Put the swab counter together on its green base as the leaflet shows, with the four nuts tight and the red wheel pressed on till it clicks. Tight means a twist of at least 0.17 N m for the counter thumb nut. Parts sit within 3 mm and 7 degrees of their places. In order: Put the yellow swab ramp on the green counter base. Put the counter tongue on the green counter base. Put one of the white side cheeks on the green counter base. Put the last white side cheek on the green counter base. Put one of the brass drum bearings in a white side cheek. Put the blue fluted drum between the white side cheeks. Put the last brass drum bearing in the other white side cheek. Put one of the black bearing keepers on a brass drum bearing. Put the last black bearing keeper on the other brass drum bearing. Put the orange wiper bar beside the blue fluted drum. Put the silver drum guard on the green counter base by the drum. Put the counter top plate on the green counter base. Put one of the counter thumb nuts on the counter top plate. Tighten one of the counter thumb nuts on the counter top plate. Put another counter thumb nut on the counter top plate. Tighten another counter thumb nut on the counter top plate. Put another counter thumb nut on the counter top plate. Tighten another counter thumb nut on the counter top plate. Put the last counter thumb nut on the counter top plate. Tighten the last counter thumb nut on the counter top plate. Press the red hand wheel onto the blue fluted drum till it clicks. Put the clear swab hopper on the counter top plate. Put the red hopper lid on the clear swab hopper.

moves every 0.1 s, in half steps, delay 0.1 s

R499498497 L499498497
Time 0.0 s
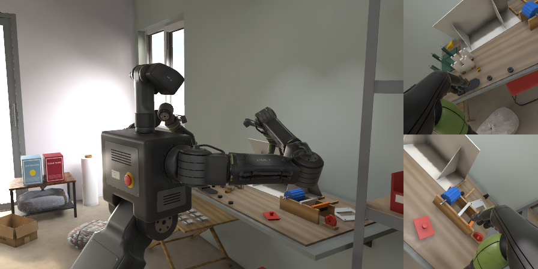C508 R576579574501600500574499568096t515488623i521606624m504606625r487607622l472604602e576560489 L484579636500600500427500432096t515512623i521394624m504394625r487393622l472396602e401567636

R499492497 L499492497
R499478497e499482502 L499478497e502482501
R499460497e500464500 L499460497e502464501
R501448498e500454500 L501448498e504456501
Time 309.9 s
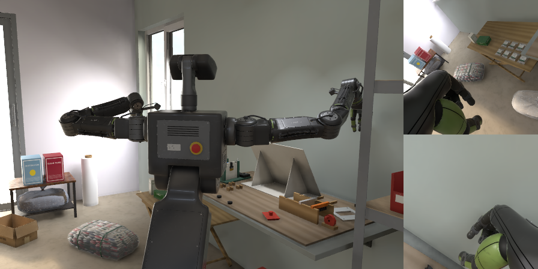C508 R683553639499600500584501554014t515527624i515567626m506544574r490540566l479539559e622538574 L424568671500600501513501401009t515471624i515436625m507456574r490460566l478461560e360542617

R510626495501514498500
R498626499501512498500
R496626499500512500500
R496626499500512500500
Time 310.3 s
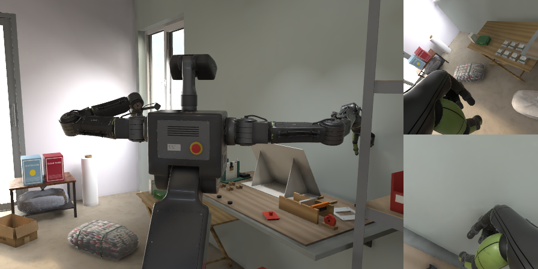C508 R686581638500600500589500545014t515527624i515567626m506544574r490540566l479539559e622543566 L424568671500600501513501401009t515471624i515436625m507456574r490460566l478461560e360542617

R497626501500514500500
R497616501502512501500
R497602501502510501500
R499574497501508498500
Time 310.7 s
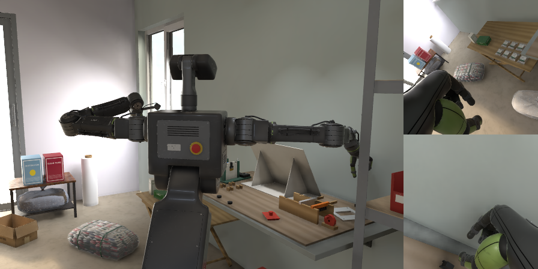C508 R686607639499600500593501537014t515527624i515567626m506544574r490540566l479539559e622547566 L424568671500600501513501401009t515471624i515436625m507456574r490460566l478461560e360542617

R496548499
R496520499500502500500
hold
hold
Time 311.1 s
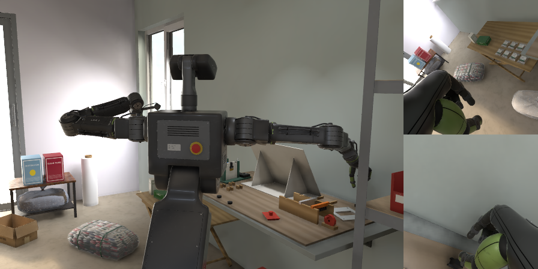C508 R686616638500600500594500534014t515527624i515567626m506544574r490540566l479539559e622549568 L424568671499600501513501401009t515471624i515436625m507456574r490460566l478461560e360542617

hold
R489478500499484502500
R479456499498466506500
R469436497497450508500
R462428499498442510500
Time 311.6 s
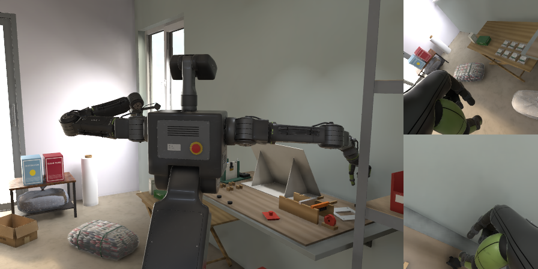C508 R684612638498600499589503545014t515527624i515567626m506544574r490540566l479539559e622548565 L424568671499600501513501401009t515471624i515436625m507456574r490460566l478461560e360542617

R458424500498438512500
R458424500496438511500
R460422500496436511500
R458424500498436512500
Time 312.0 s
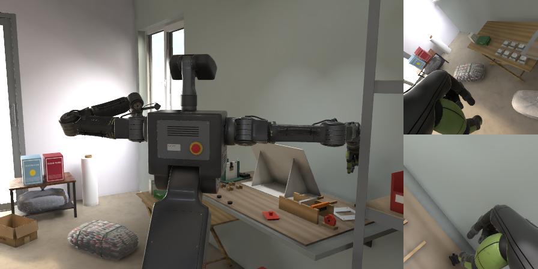C508 R675597638491599494561510578014t515527624i515567626m506544574r490540566l479539559e622545561 L424568671499600501513501401009t515471624i515436625m507456574r490460566l478461560e360542617

R455428501497436514500
R453432500495436513500
R447440500495436513500
R442448501494438511500
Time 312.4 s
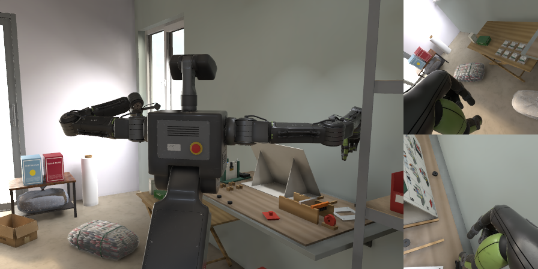C508 R666582638487598487518515597014t515527624i515567626m506544574r490540566l479539559e622544566 L424568671499600501513501401009t515471624i515436625m507456574r490460566l478461560e360542617

R435458502491438507500
R427466501488436504500
R422478499487436502500
R418486498485438499500e497494520
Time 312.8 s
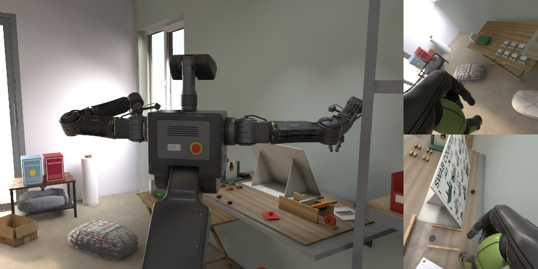C508 R654573638490597476471520594014t515527624i515567626m506544574r490540566l479539559e623544574 L424568671499600501513501401009t515471624i515436625m507456574r490460566l478461560e360542617

R413492499485438499500e496494516
R409496499487438500500
R410502497487438500500
R410502497485438499500
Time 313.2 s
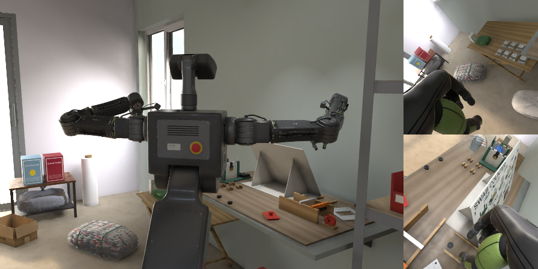C508 R636571637505594466433528569014t515527624i515567626m506544574r490540566l479539559e622543578 L424568671499600501513501401009t515471624i515436625m507456574r490460566l478461560e360542617

R412506496485438499500
R416514497485438499500e498490525 Le500502500
R423524496488438498500e496484524
R427530495489438496500e496492524
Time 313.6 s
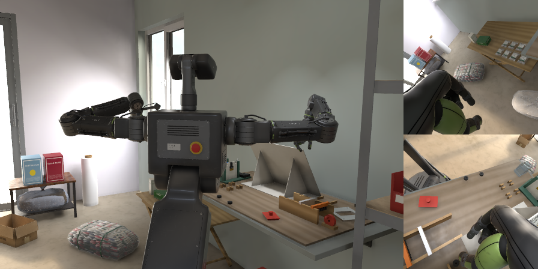C508 R619573637522590463410534529014t515527624i515567626m506544574r490540566l479539559e622543582 L424568671500600501513501401009t515471624i515436625m507456574r490460566l478461560e360542617

R434542493492438493500e496502524
R439550493495438490500
R448560492498438489500
R451566493500438489500
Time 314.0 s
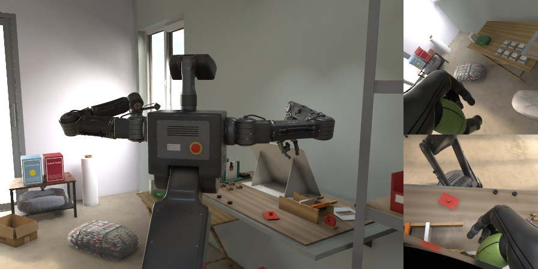C508 R606581637543586473410539483014t515527624i515567626m506544574r490540566l479539559e621543587 L424568672500600501513501401009t515471624i515436625m507456574r490460566l478461560e360542618

R454570492500438489500
R457572491498440489500
R457574491498438489500
R458574491500438489500
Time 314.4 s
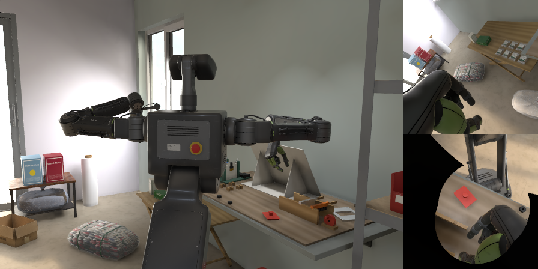C508 R597596636558582495431546445014t515527624i515567626m506544574r490540566l479539559e620547592 L424568671500600501513501401009t515471624i515436625m507456574r490460566l478461560e360542618

R459572490500438489500e490522528
R461570490500440489500
R469556493499452491500
R477540494500466494500
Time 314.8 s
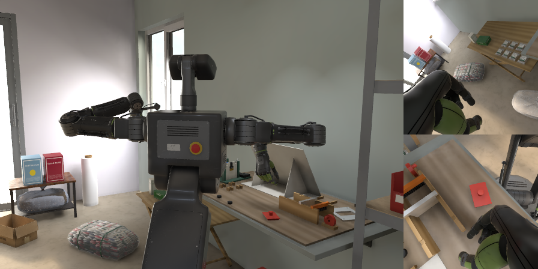C508 R588612636561576522467550420014t515527624i515567626m506544574r490540566l479539559e617552599 L424568671500600501513501401009t515471624i515436625m507456574r490460566l478461560e360542618

R489518496501482498500
R497504497500494500500
hold
hold
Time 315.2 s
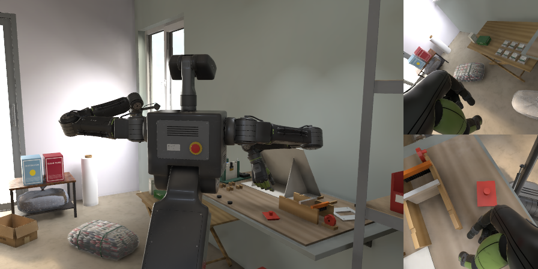C508 R585617636558575532482550415014t515527624i515567626m506544574r490540566l479539559e616555601 L424568672500600501513501401009t515471624i515436625m507456574r490460566l478461560e360542618

hold
hold
R503500499
R504500499
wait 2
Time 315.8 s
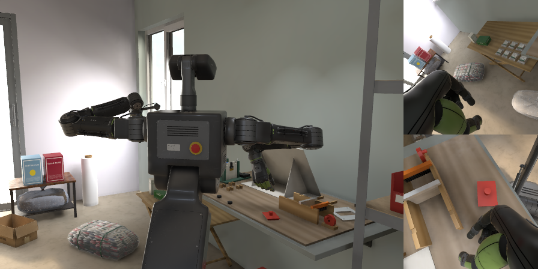C508 R586617636558575531481550415014t515527624i515567626m506544574r490540566l479539559e616555601 L424568671500600501513501401009t515471624i515436625m507456574r490460566l478461560e360542618

R501498498
hold
B501499505
B504495518
B508491536
B512487551
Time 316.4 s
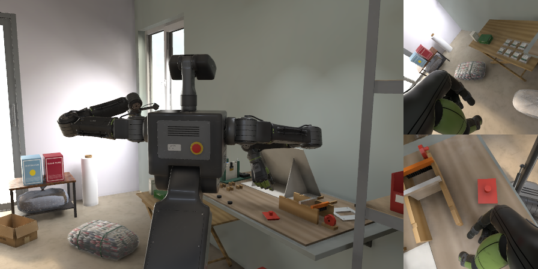C508 R584617640557575534484550415014t515527624i515567626m506544574r490540566l479539559e616555604 L421568670500600501517501401009t515471624i515436625m507456574r490460566l478461560e360542615

B514485560
B514485561
B512487555
B510490542
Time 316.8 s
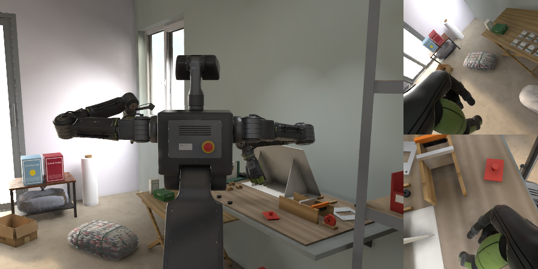C508 R579618661550575543499550413014t515527624i515567626m506544574r490540566l479539559e616555629 L414568662499600501533501406009t515471624i515436625m507456574r490460566l478461560e362542598

B506494524
hold
hold
hold
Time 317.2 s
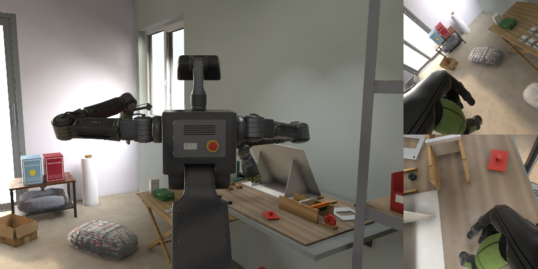C508 R576618668548575546504550413014t515527624i515567626m506544574r490540566l479539559e614555642 L411568659499600500539501408009t515471624i515436625m507456574r490460566l478461560e363542589

hold
hold
hold
hold
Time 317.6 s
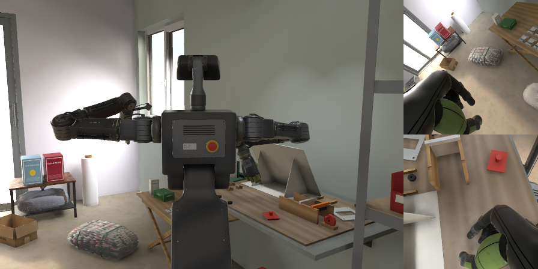C508 R576617667548575546504550414014t515527624i515567626m506544574r490540566l479539559e614555642 L411568659499600501539501408009t515471624i515436625m507456574r490460566l478461560e363542590

hold
hold
R500476500500518500500t500503499i500496499
R499452502500536500500t500511498i501488497m500500498r500500498l500500499e497472509
R499432504500550500500t500505499i501495499m500499500r500500499l501500500e495448513
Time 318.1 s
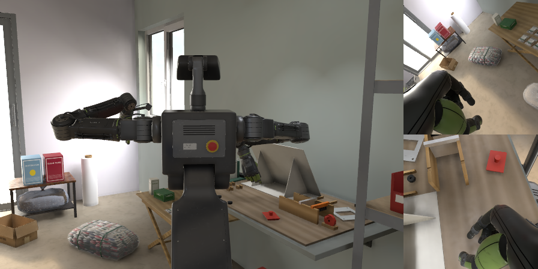C508 R576616667550575543500550413013t515527624i515566625m506544574r490540566l479539559e614555642 L411568659499600501539501408009t515471624i515436625m507456574r490460566l478461560e363542590

R496420505500560500500t501512497i502489497m500500498r500501498l500500498e496442511
R498414506500566500500t500499501i500501501m500500501r500500501l500500501e498442506 Le501500498
R501416504500566500500t500506498i500494498m500500498r500500499l500500499e498448499
R502418505500564500500t499493502i498508502m500500502r500500502l500500501e503452492
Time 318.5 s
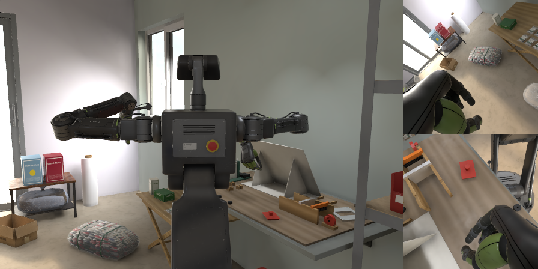C508 R576600668563575520465550421000t516537622i517555623m506544573r490540565l479539558e614543644 L411568659499600501539501408009t515471624i515436625m507456574r490460566l478461560e363542590

R504420501498564499500i499507502r500500501e504456489
R510426497498564499500
R516436491500564500500t500497501
R525446484500564500500
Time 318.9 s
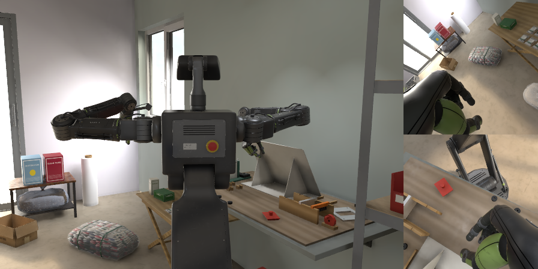C508 R576583667565575488432550446007t515531624i515562625m506544575r490540566l478539559e615534641 L411568659499600500539501408009t515471624i515436625m507456574r490460566l478461560e363542590

R532456475500566500500
R540466466500566500500
R549476458500564500500
R556486450500564500500
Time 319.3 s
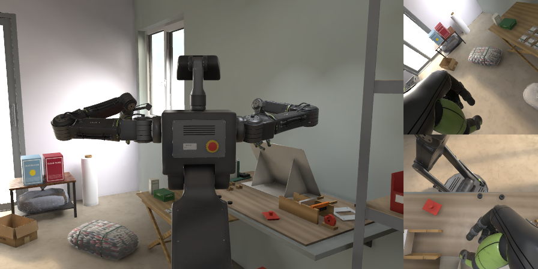C508 R582574661552575459415550484008t515530624i516563626m506544575r490540566l478539559e622535630 L411568659499600500539501408009t515471624i515436625m507456574r490460566l478461560e363542590

R560494445500564500500
R561496443500564500500
R563498442498564499500
R566498447498562499500
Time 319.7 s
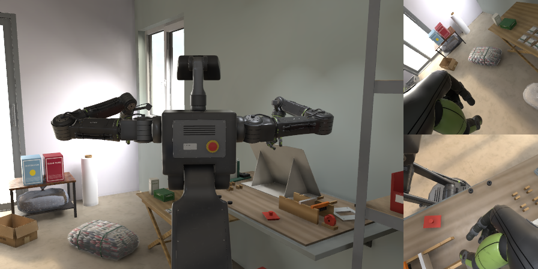C508 R593572649526575440417549526008t515530624i516563626m506544575r490540566l478539559e630541609 L411568659499600501539501408009t515471624i515436625m507456574r490460566l478461560e363542590

R570498453500564500500
R573498463500564500500
R575498468500564500500e494518423
R579498475500562500500e493494432
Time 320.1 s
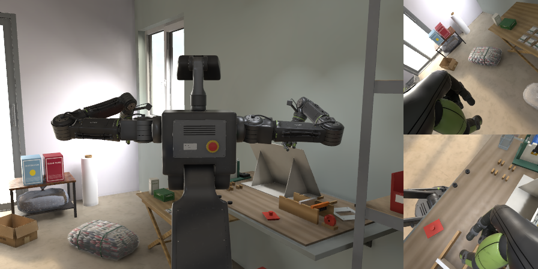C508 R607572638495575434438549561008t515530624i516563626m506544575r490540566l478539559e631549588 L411568658499600501539501408009t515471624i515436625m507456574r490460566l478461560e363542590

R581500482498562499500e491480437
R582500489498564499500e491472448
R585498494500564500500e490466458 Le501498498
R587498495501564498500e492474469
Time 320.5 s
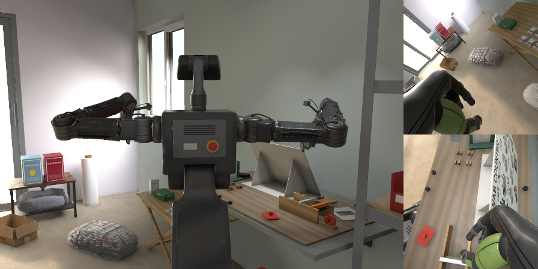C508 R623572634465575443473550582008t515530624i516563626m506544575r490540566l478539559e629546575 L411568658499600501539501408009t515471624i515436625m507456574r490460566l478461560e363542590

R586498497501562498500
R586500497500562500500
R586500497500564500500
R582500496500564500500
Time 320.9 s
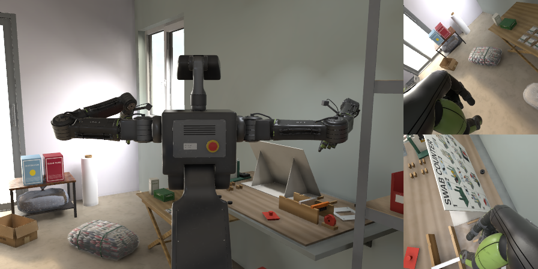C508 R641572634443575466514550586008t515530624i516563626m506544575r490540566l478539559e628542569 L411568658499600501539501408009t515471624i515436625m507456574r490460566l478461560e363542590

R582498496499564497500
R580498495499564497500
R580498495500564500500
R578500496500564500500
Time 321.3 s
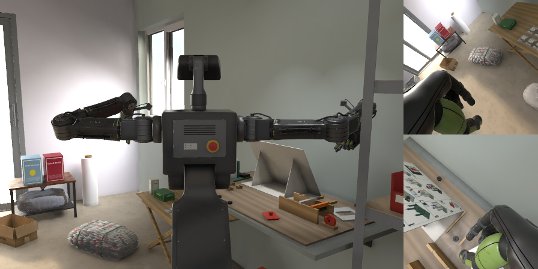C508 R659572633434575496552550569008t515530624i516563626m506544575r490540566l478539559e627541568 L411568658499600501539501408009t515471624i515436625m507456574r490460566l478461560e363542590

R578500496500564500500
R578498496500564500500
R577498498500564500500
R575500499501564498500
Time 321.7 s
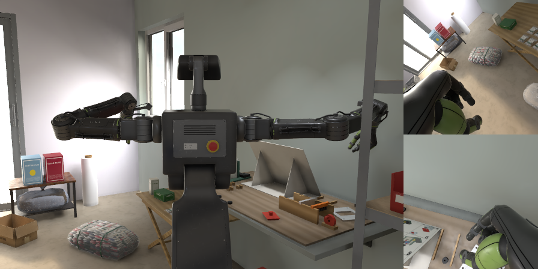C508 R677572633439574527578551537008t515530624i516563626m506544575r490540566l478539559e627539568 L411568658499600501539501408009t515471624i515436625m507456574r490460566l478461560e363542590

R571502498499564497500
R562510499498564499500
R553518500500564500500
R544528501500566500500
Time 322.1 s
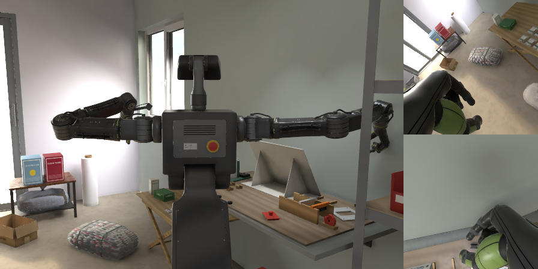C508 R693573633458575551586550497008t515530624i516563626m506544575r490540566l478539559e628538570 L411568658499600501539501408009t515471624i515436625m507456574r490460566l478461560e363542590

R539538499501566498500
R527554501499564502500i499501500
R518564502499562502500
R506574506499562502500i499504500e502504505
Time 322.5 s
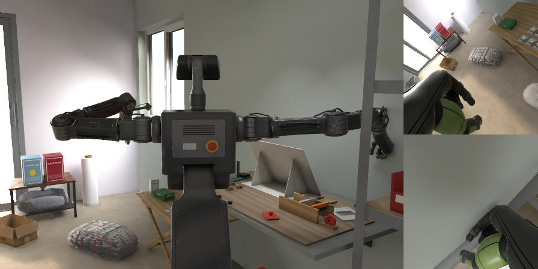C508 R702581632488575565575550457007t515530624i515561625m506544575r490540566l478539559e627536568 L410568658500600501539501408009t515471624i515436625m507456574r490460566l478461560e363542590

R498574506500560500500e503500510
R497548508500538500500i499507501e504502512
R498518506e502500507
Ri499507501
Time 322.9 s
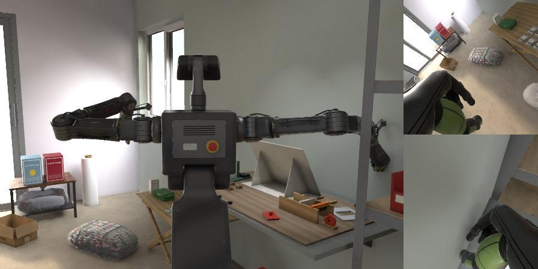C508 R704595632514575565553550431007t515530624i516561624m506544575r490540566l478539559e627536569 L411568658499600501539501408009t515471624i515436625m507456574r490460566l478461560e363542590

Ri499506501
R501506504500502500500
R498534506500526500500
R495568509501550503500i499505502
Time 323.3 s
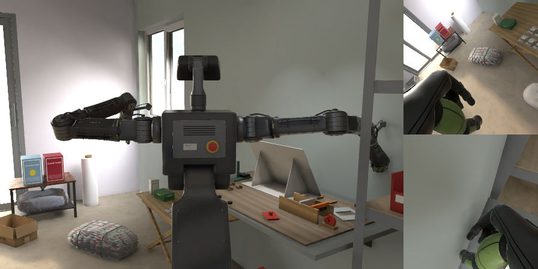C508 R704595633515575564551550430009t515530624i515564625m506544575r490540566l478539559e627536570 L411568658499600501539501408009t515471624i515436625m507456574r490460566l478461560e363542590

R492584510501562503500i500502501
R494580506499562502500i500497500
R494566506500552500500t505499500
R497548508500538500500t507499501i500497499
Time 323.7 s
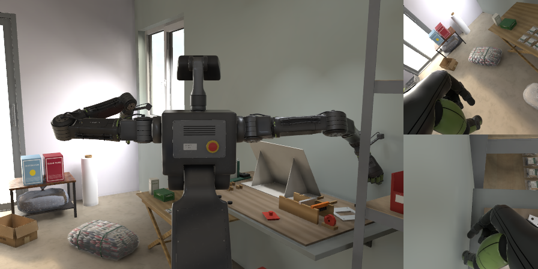C508 R703611633539575554519550416010t510531624i515567626m506544575r490540566l478539559e630538579 L411568658499600501539501408009t515471624i515436625m507456574r490460566l478461560e363542590

R502526505498520499500t508498501
Rt509496502
R505504504499502502500t510495502
Rt511495502
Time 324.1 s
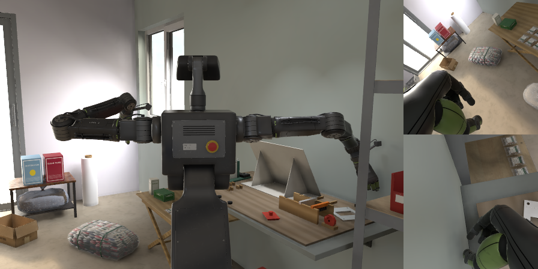C508 R703617633548575546505550413006t510533623i515564625m506544575r490540566l478539559e631540584 L410568658500600501539501408009t515471624i515436625m507456574r490460566l478461560e363542590

Rt511495502
R504502506t512494502
R492500497t512494502
R479498488500498500500t512490501i500503500e495510460
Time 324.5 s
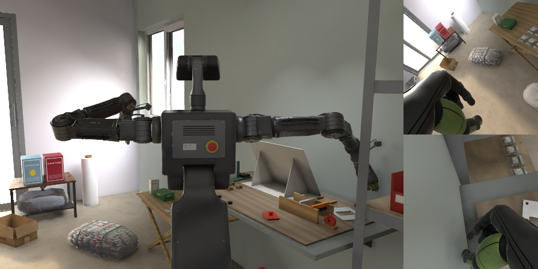C508 R702617632548575546504550413007t513532624i515564625m506544575r490540566l478539559e631540584 L410568658500600501539501408009t515471624i515436625m507456574r490460566l478461560e363542590

R468496482496490501500t510490501e492510450
R460496481490476503500t503493500i500502500
R458492481483460505500t494501499
R461488484481448506500t492504499
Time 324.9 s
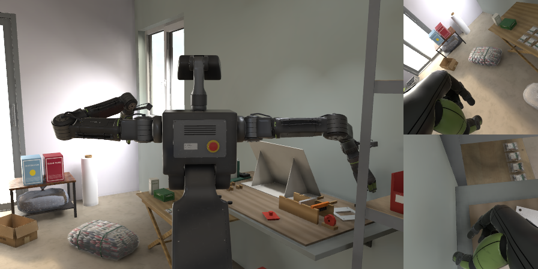C508 R695617629541578548514546412018t524522625i515566625m506544575r490540566l478539559e629540576 L411568658499600501539501408009t515471624i515436625m507456574r490460566l478461560e363542590

R464488487480442508500t493504499
R467492490478440507500
R470492495478440507500t498501500
R475492499479442505500
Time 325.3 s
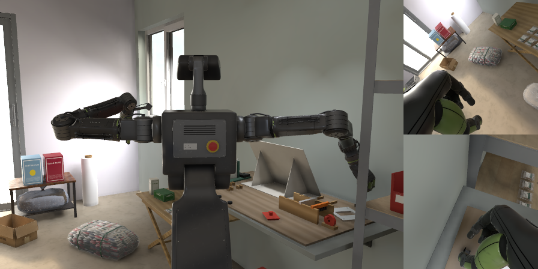C508 R687616626516587547549535420014t516526624i515566625m506544575r490540566l478539559e627536568 L411568658499600501539501408009t515471624i515436625m507456574r490460566l478461560e363542590

R482496502478442503500
R487498506479442499500e498496495
R493498508479442493500e498498495
R495498509481442489500
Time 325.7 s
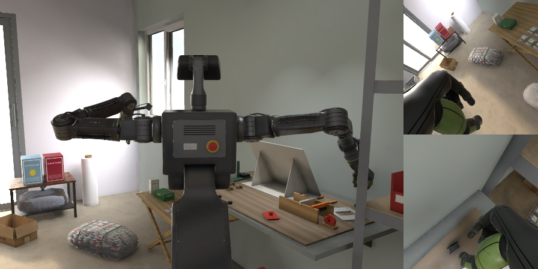C508 R683616626496593535578525443014t515526624i515566625m506544575r490540566l478539559e626534566 L411568658499600501539501408009t515471624i515436625m507456574r490460566l478461560e363542590

R496498511481442487500
R498498512481440487500
R498498512481442487500
R500500513482442485500
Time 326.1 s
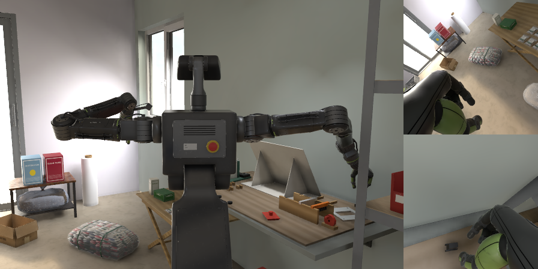C508 R683616628493598519597511480014t515526624i515566625m506544575r490540566l478539559e625532566 L411568658499600501539501408009t515471624i515436625m507456574r490460566l478461560e363542590

R502500513482442485500
R502500513481444487500
R500500511485454488500
R499500508490466492500
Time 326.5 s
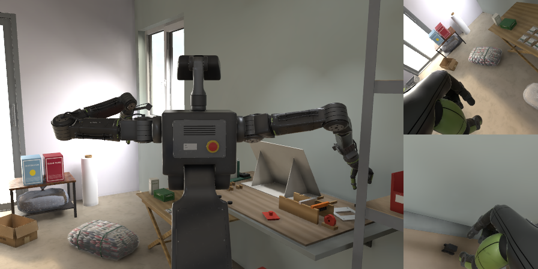C508 R683616630498600503598502521014t515526624i515566625m506544575r490540566l478539559e625530567 L411568658499600501539501408009t515471624i515436625m507456574r490460566l478461560e363542590

R500500506495482496500
hold
R497498501
hold
R498500499
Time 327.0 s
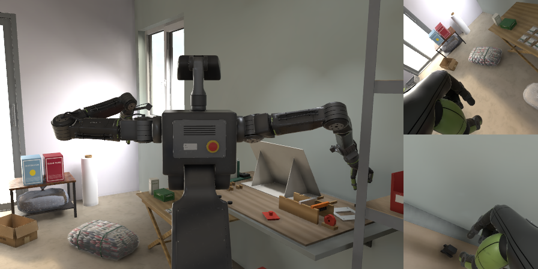C508 R684617630500600500595500532014t515526624i515566625m506544575r490540566l478539559e625529568 L411568658499600501539501408009t515471624i515436625m507456574r490460566l478461560e363542590

R499514502
R501532504500502500500
R501544504e510528514
R501548503502502501500e509524516
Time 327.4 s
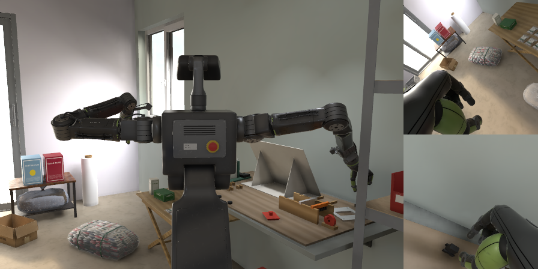C508 R684620630500600500595500531014t515526624i515566625m506544575r490540566l478539559e626530569 L411568658499600501539501408009t515471624i515436625m507456574r490460566l478461560e363542590

R499546502e508520518
R498540499
R497528501
R497518501
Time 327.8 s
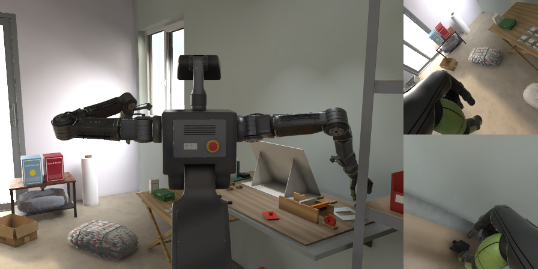C508 R684630631499600501595500530014t515526624i515566625m506544575r490540566l478539559e628535573 L411568658499600501539501408009t515471624i515436625m507456574r490460566l478461560e363542590

R497508501
hold
hold
Rt500505500i500496500
hold
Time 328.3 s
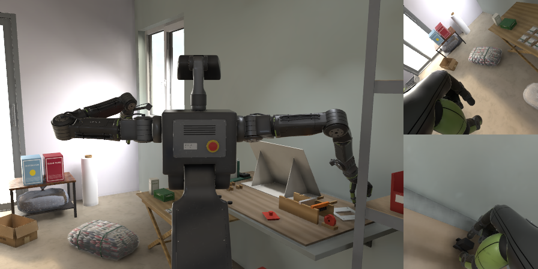C508 R684633631500600501595500530014t515526624i515566625m506544575r490540566l478539559e629536574 L411568658499600501539501408009t515471624i515436625m507456574r490460566l478461560e363542590

Ri500496500
R500498500t500504500i500495500
Rt500504500
Rt500504500i501495500
